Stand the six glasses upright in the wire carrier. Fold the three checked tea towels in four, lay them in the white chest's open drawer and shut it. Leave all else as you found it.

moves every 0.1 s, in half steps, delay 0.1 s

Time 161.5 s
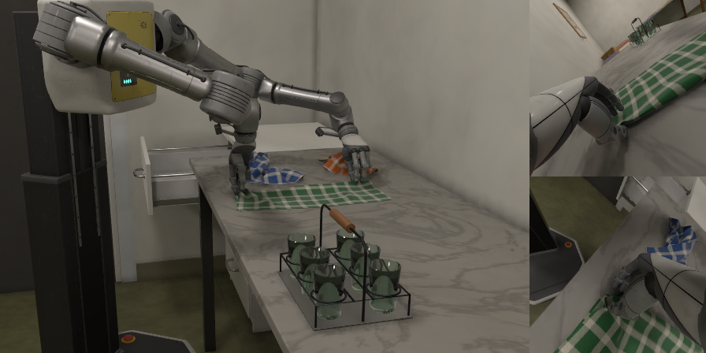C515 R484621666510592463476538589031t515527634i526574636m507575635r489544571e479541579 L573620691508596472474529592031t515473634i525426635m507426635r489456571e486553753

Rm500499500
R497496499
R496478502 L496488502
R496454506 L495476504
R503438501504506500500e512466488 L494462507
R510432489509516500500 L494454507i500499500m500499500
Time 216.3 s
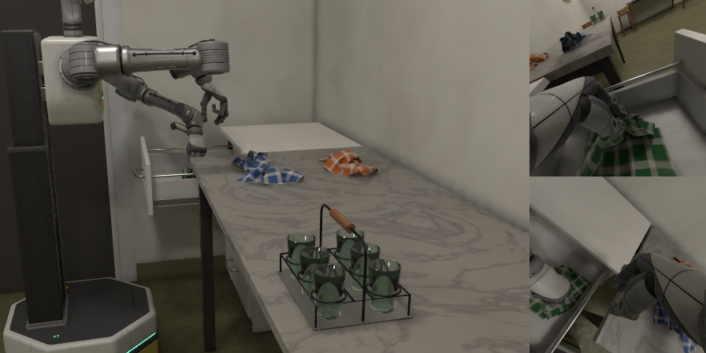C515 R451594811477597493593524528029t515528634i526574635m507574636r489543571e461529720 L427650835484598487457505590000t516463635i527448635m509446637r488454560e353573901

L488514518495500498500t502481494
L488516518497500497500t502481494
L489514516497500497500t502481494
L487514516495500498500t502481494
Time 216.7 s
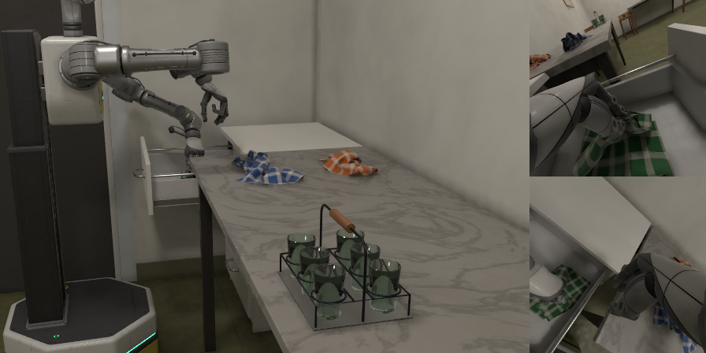C515 R451594811477597493593524528029t515528634i526574635m507574636r489543571e461529720 L424654838486598483457510590000t516463635i527448635m509446637r488454560e349574901

L488514518t502481494
L487516516497500499500t502481494
L487516516495500498500t502481494
L487514516494500496500t502481494
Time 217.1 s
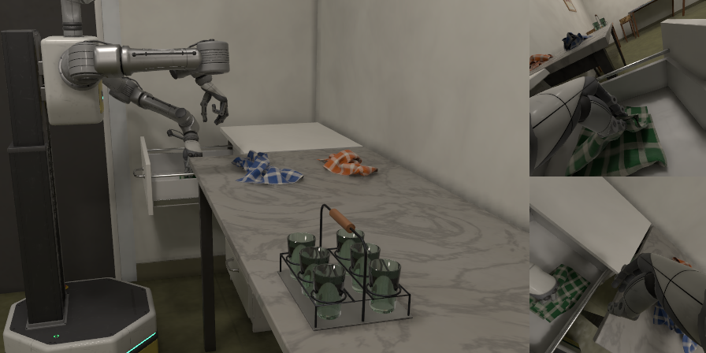C515 R451594811477597493593524528029t515528634i526574635m507574636r489543571e461529720 L422658842487597480457513589000t516463635i527448635m509446637r488454560e346575901

L488514518495500498500t502481494
L490514517495500498500t502481494
L490514517494500496500t502481494
L488516518492500497500t502481494
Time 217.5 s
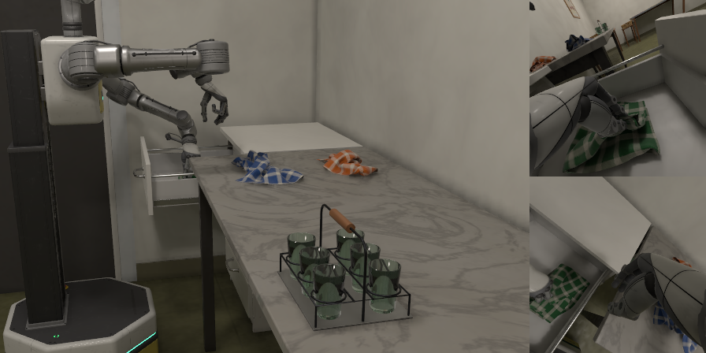C515 R451594811477597493593524528029t515528634i526574635m507574636r489543571e461529720 L420661846490596475457518589000t516463635i527448635m509446637r488454560e343577901

L489516520492500497500t502481494
L488516518494500496500t502481494
L490514517494500496500t502481494
L491514515494500496500t502481494e499510494
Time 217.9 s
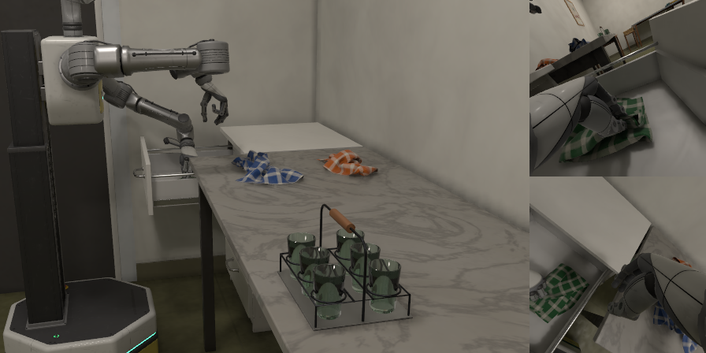C515 R451594811477597493593524528029t515528634i526574635m507574636r489543571e461529720 L418664850492595470458524587000t516463635i527448635m509446637r488454560e340580900

L491512515494500496500t502481494
L492510512495500498500t502481494
L493508509t502481494
Lt502481494
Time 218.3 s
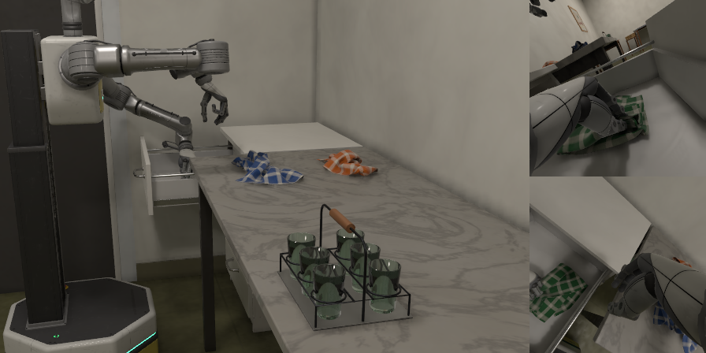C515 R451594811477597493593524528029t515528634i526574635m507574636r489543571e461529720 L416668853494594465458529586000t516463635i527447635m509446637r488454560e338582899

L498498501500500500500t502481494
L499498498t502481494
Lt502481494
Lt502481494
Lt502481494
Lt502483495i497505498m497508496r500500501
Lt500494497i499495500m499497497r501501505
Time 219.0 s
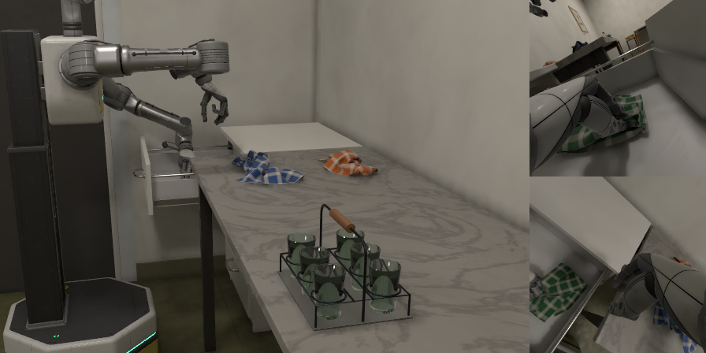C515 R451594811477597493593524528029t515528634i526574635m507574636r489543571e461529720 L416668854494594465458529586000t516463635i527447635m509446637r488454560e338583898

Lt499506499i501485501m499485499r501503507
Lt498511499i501481500m499482499r500501506
Lt498513500i500483499m499484500r500501506
Lt499507500i498491499m499492500r500501505
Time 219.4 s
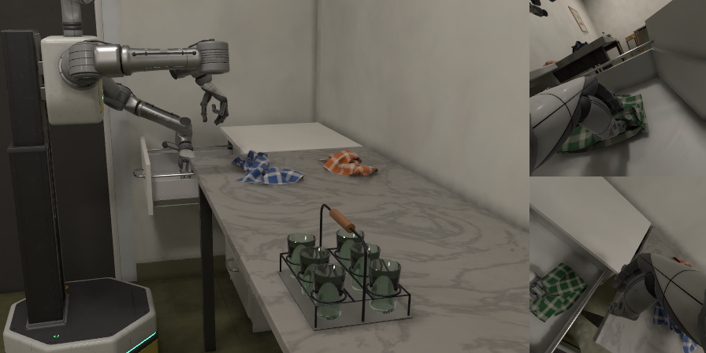C515 R451594811477597493593524528029t515528634i526574635m507574636r489543571e461529720 L416668854494594465458529586016t516466634i527435636m508434635r489456566e338583898

Lt500502500i499497500m500498500
hold
L497488499
L498472501i500501500
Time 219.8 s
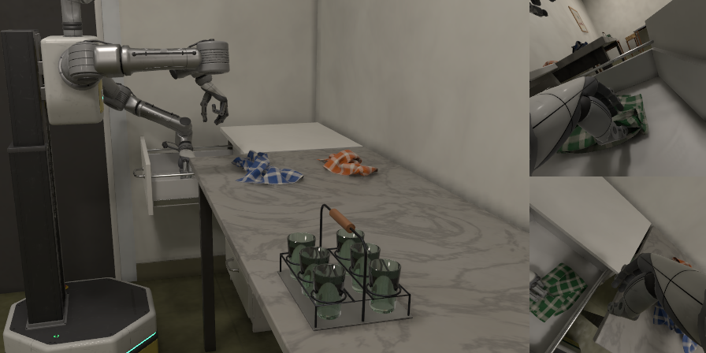C515 R451594811477597493593524528029t515528634i526574635m507574636r489543571e461529720 L416668854494594465458529586031t515473634i526426635m507426635r489457571e338583898

L501454502
L503438501505500502500
L509430500513500505500
L516430497521500508500
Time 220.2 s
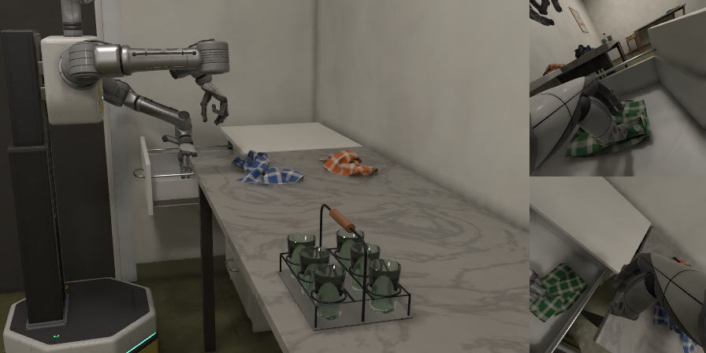C515 R451594811477597493593524528029t515528634i526574635m507574636r489543571e461529720 L416659854494594467458528586030t515473634i526426635m507427635r489457571e337577901

L522434495524500511500e535442520
L522438495524500511500e539446516
L518448496522500510500
L514460496517500508500
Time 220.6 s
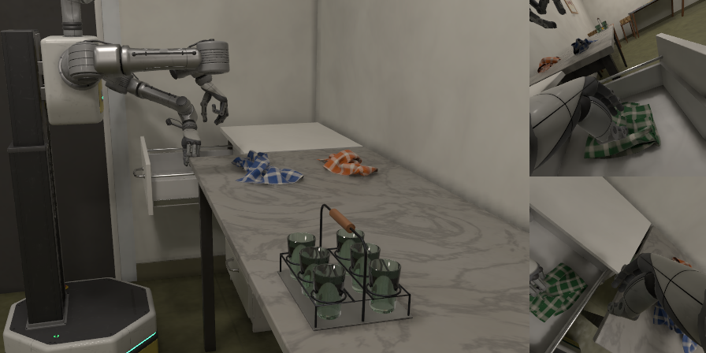C515 R451594811477597493593524528029t515528634i526574635m507574636r489543571e461529720 L421646855487598483457510590030t515473634i526427635m507427635r489457571e342564906

L508474499511502504500
L504486498
L499494498501500502500
hold
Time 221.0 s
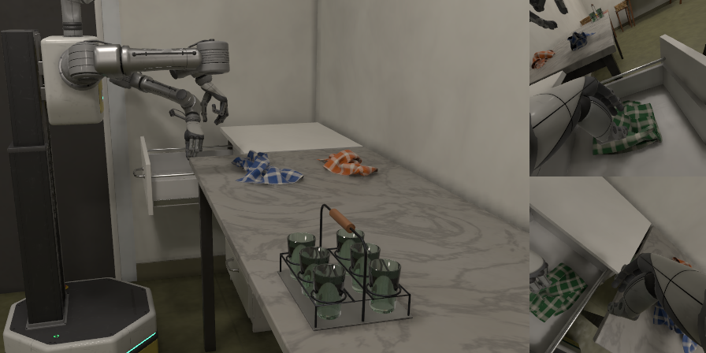C515 R451594811477597493593524528029t515528634i526574635m507574636r489543571e461529720 L422640855483598491457500590030t515473634i526427635m507427635r489457571e345560907

hold
L498504496498508496500
L499510492499518494500
L498514490499526492500
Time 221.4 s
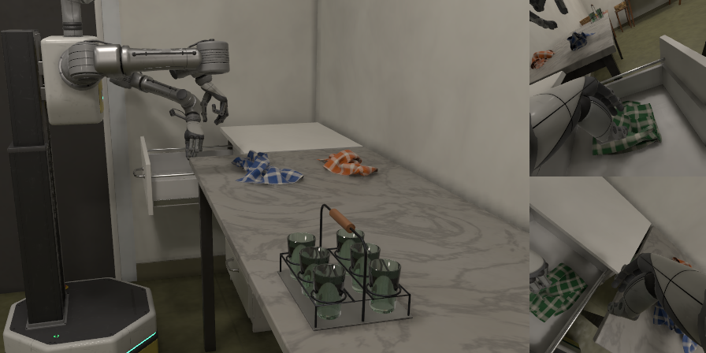C515 R451594811477597493593524528029t515528634i526574635m507574636r489543571e461529720 L422640855483598491459501591030t515473634i526427635m507427635r489457571e345561907

L497514488499530492500
L497516488498534490500
L497516488498534490500i500499500m500499500
L497518488498534490500
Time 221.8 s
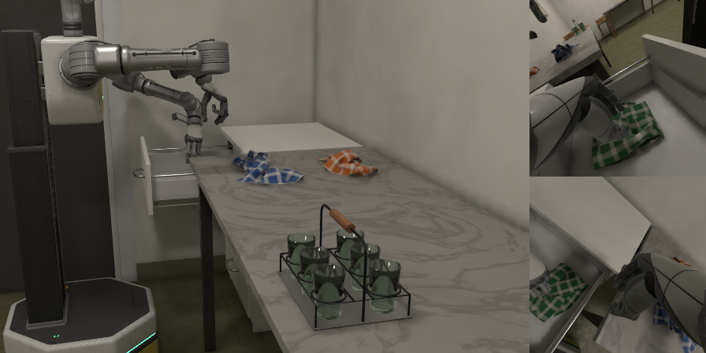C515 R451594811477597493593524528029t515528634i526574635m507574636r489543571e461529720 L422644853487599493479504598030t515473634i526427635m507427635r489457571e349565905

L497518488499534492500
L497516488499534492500
L497516488498534490500
L498516490498534490500
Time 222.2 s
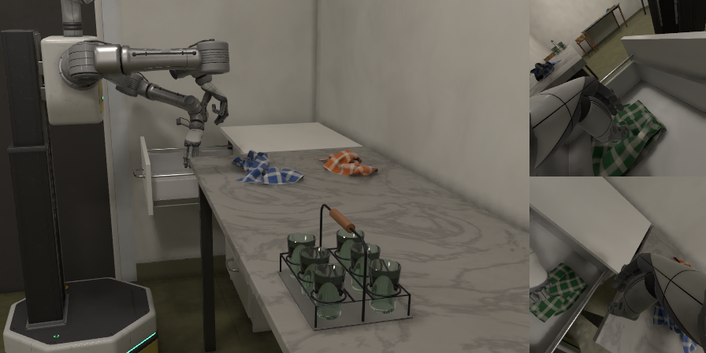C515 R451594811477597493593524528029t515528634i526574635m507574636r489543571e461529720 L422648851493600494505507600031t515473634i526426635m507426635r489457571e353569902

L498516490498534490500
L496516491500532489500e526510489
L495518489500532491500
L497518488499534492500
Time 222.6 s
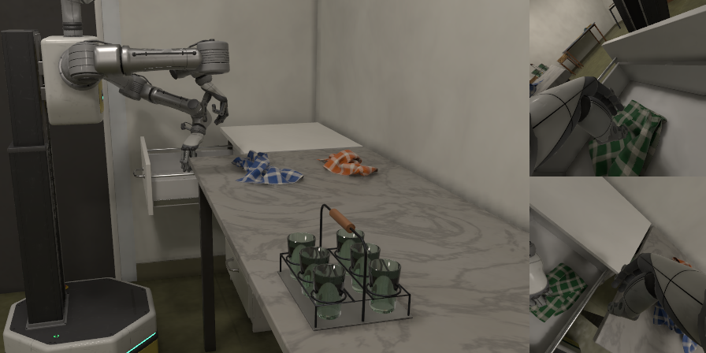C515 R451594811477597493593524528029t515528634i526574635m507574636r489543571e461529720 L422652849499600493530507595031t515473634i526426635m507426635r489457571e357572900

L498516490498534490500
L498516490498534490500
L496520491499532492500
L496528491499528492500
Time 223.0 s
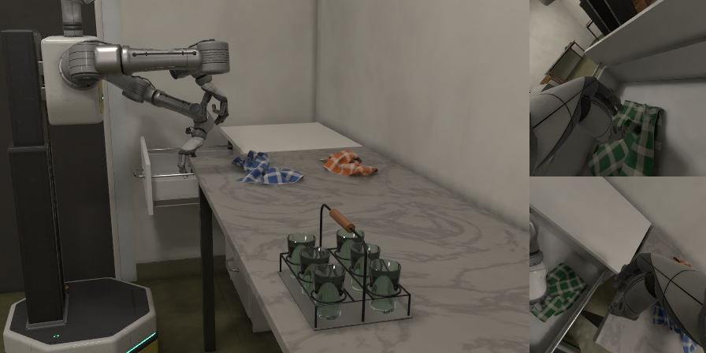C515 R451594811477597493593524528029t515528634i526574635m507574636r489543571e461529720 L422656848504600491553505584031t515473634i526426635m507426635r489457571e361575898

L497536493499522494500
L498546494500512496500
L498550496501504497500
L498542496
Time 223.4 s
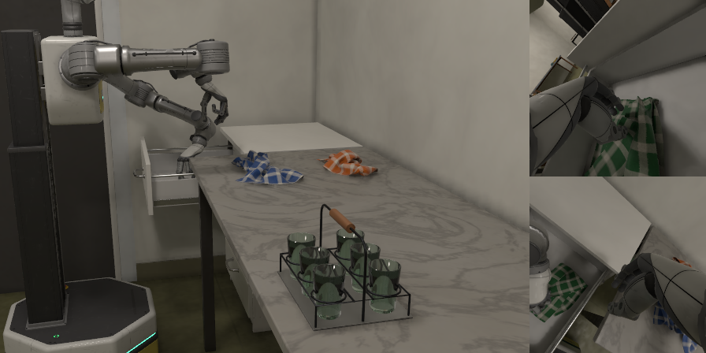C515 R451594811477597493593524528029t515528634i526574635m507574636r489543571e461529720 L422663846506599489566504575031t515473634i526426635m507426635r489457571e364580894

L499530498
L499514498
hold
hold
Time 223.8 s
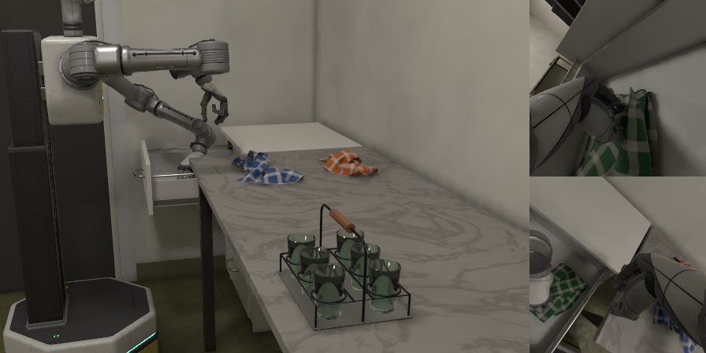C515 R451594811477597493593524528029t515528634i526574635m507574636r489543571e461529720 L422672846507599489567503574031t515473634i526426635m507426635r489457571e365584892

Lt500497500i500503500m500504500
L499500498t501496500i500505500m500505500
Lt501496500m500505500
Lt501496500i500505500m500505500
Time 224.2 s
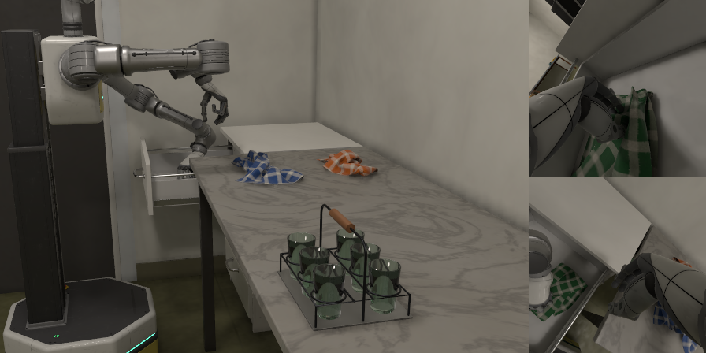C515 R451594811477597493593524528029t515528634i526574635m507574636r489543571e461529720 L422672846507599490567503574025t515470634i526429635m507429635r489457571e364584892

Li500505500m500505500
Lt501496500i500505500m500505500
Lt501496500i500506500m500506500
Lt501496500i500506500m500506500
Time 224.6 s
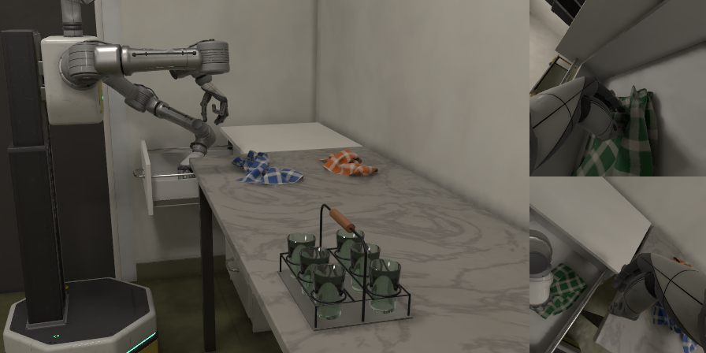C515 R451594811477597493593524528029t515528634i526574635m507574636r489543571e461529720 L422672846507599490567503574017t516467634i526434636m507434636r489457571e364584892

Lt501495500i500506500m500506500
Lt501494500i499507499m500507499
Lt501494500i499508499m500507499
Lt501492499i499508499m500507499
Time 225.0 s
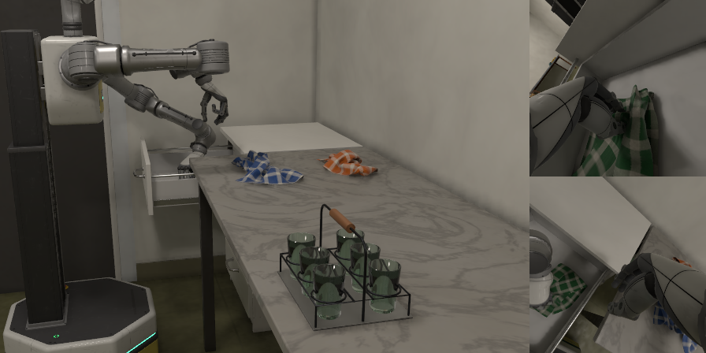C515 R451594811477597493593524528029t515528634i526574635m507574636r489543571e461529720 L422671846507599490567503574010t516466635i526439636m507441636r489457571e364584892

Lt501497499i499507499m500506499
Li499507498m500506499
Lt501491498i499504498m499503498r500499499
Lt502485496i498505498m499504497r500500497
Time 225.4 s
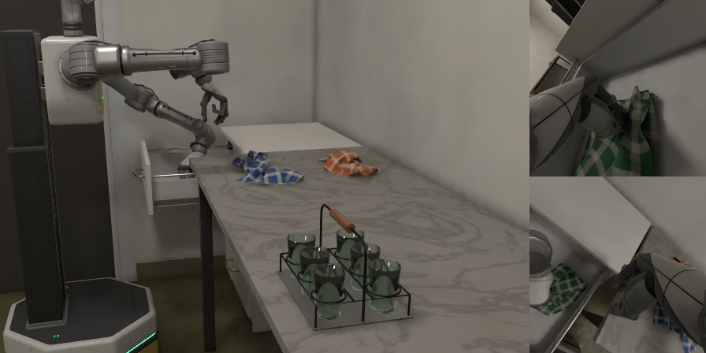C515 R451594811477597493593524528029t515528634i526574635m507574636r489543571e461529720 L422672846507599490567503574002t516464635i526446635m507447636r489457571e364584892

Lt502481494i498506497m499505496r500500497
Lt502483494r500500497
Lt502483494r500500497
Lt502484495r500500497
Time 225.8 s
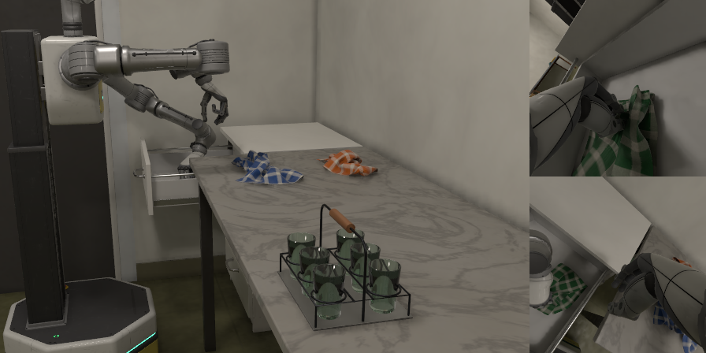C515 R451594811477597493593524528029t515528634i526574635m507574636r489543571e461529720 L422672846507599490567503574000t517461634i526445635m507446635r489457568e364584892

Lt502484495r500500497
Lt502484495r500499497
Lt502484495r500499497
Lt502484495r500499497
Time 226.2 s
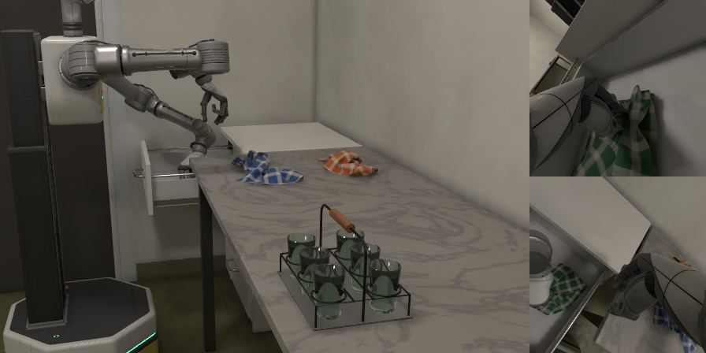C515 R451594811477597493593524528029t515528634i526574635m507574636r489543571e461529720 L422672846507599490567503574000t517461635i526445635m507445635r489456564e364584892

Lt502484495
L499496498t502484495r500499498
L499494494t502484495
L500490491t502484495r500498499
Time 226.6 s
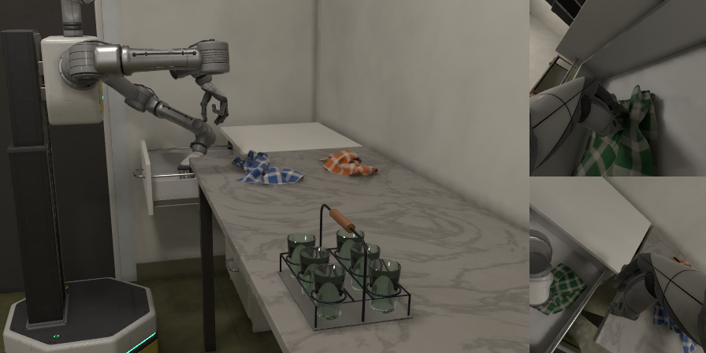C515 R451594811477597493593524528029t515528634i526574635m507574636r489543571e461529720 L422671846507599490567503574000t517460635i526445635m507445635r489455561e364583892

L502486488t502484495
L503484488t502484495
L503484486t502484494
L501484487t502484494
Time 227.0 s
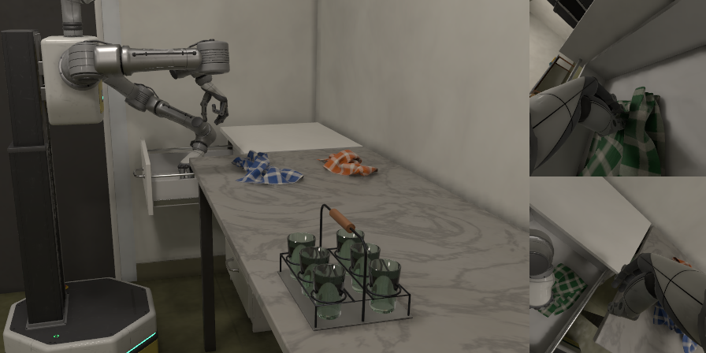C515 R451594811477597493593524528029t515528634i526574635m507574636r489543571e461529720 L423669844507599490567503574000t517460635i526445635m507445635r489453560e365583892

L502486488t502484494
L502488490t502484495
L500490491501500502500t502484495
L499494494t502484495
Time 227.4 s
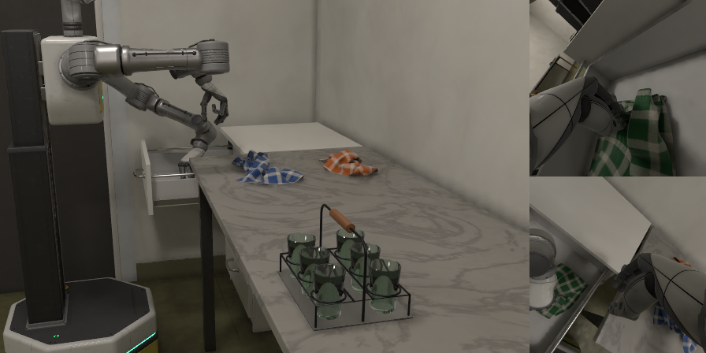C515 R451594811477597493593524528029t515528634i526574635m507574636r489543571e461529720 L423666842507599490567503574000t517460634i526445635m507445635r489453560e365582892

Lt502485495
Lt502485495
Lt502485495
Lt502485495
Lt502485495
Lt502485495
Lt502485495
Lt502485495
Lt502485495
Lt502485495
Lt502485495
Lt502485495
L499498494499500498500t502485495
L502498488496500495500t502485495
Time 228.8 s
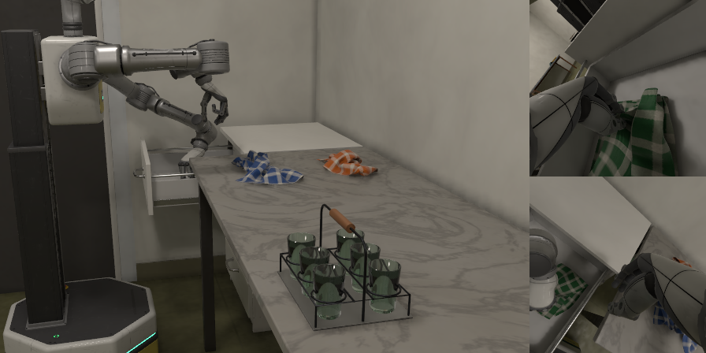C515 R451594811477597493593524528029t515528634i526574635m507574636r489543571e461529720 L423666841506599490567503575000t517460635i526445635m507445635r489453560e366582892

L504496483493500494500t502485495
L505496481493500494500t502485495
L506496478493500494500t502485495
L506496478492500492500t502485495e503502497
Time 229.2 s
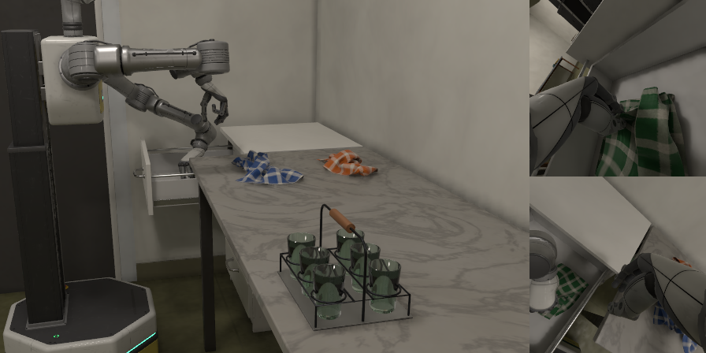C515 R451594811477597493593524528029t515528634i526574635m507574636r489543571e461529720 L424666839509599487567504574000t517460635i526445635m507445635r489453560e365583892

L505498476492500492500t502485495
L506498478493500494500t502485495
L506502478496500495500t502485495
L506504478t502485495
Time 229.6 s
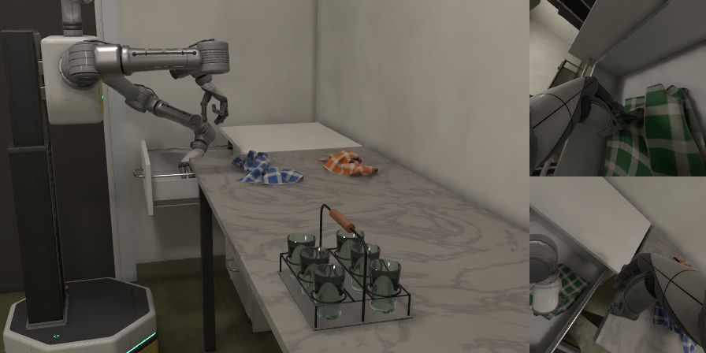C515 R451594811477597493593524528029t515528634i526574635m507574636r489543571e461529720 L426666834514597481567505574000t517460635i526445635m507445635r489453560e365584891

L503506477t502485495
L504508479t502485495
L505508481t502485495
L504508483t502485495
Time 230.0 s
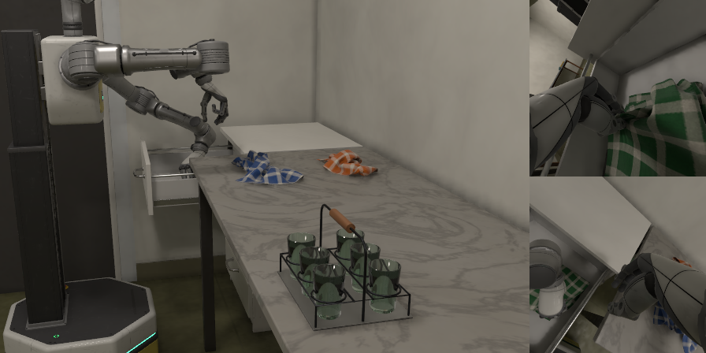C515 R451594811477597493593524528029t515528634i526574635m507574636r489543571e461529720 L427668829515597480567505574000t517460635i526445635m507445635r489453560e366586889

L503506486t502485495
L502504488t502485495
Lt502485495
Lt502485495
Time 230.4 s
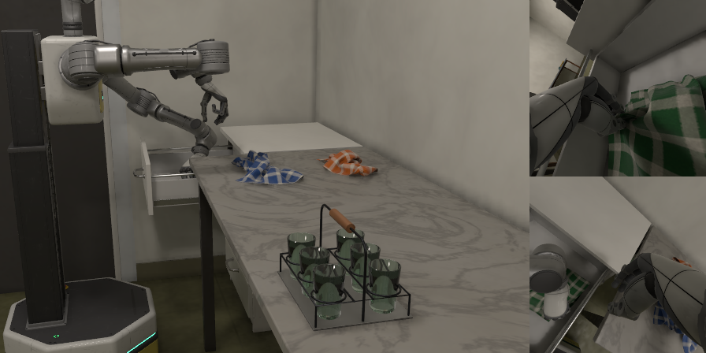C515 R451594811477597493593524528029t515528634i526574635m507574636r489543571e461529720 L428669827515597480567504574000t517460635i526445635m507445635r489453560e368588887

Lt502485495
Lt502485495
Lt502485495
L496500495t502485495
L495500493t502485495
L493502490t502485495
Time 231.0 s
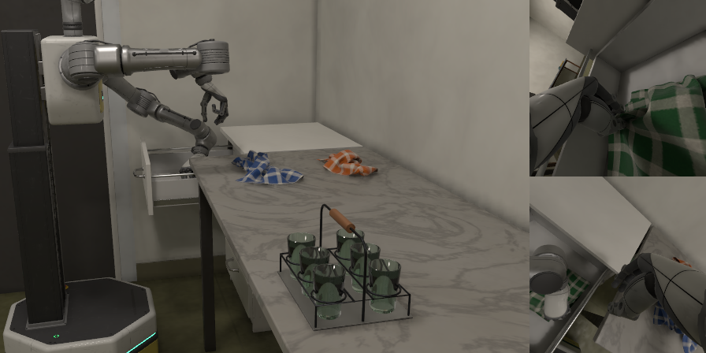C515 R451594811477597493593524528029t515528634i526574635m507574636r489543571e461529720 L428670826515597480567504574000t517460635i526445635m507445635r489453560e368588887

L493504488498500501500t502485495
L493504488t502485495
L493502490500498500500t502485495
L494502492t502485495
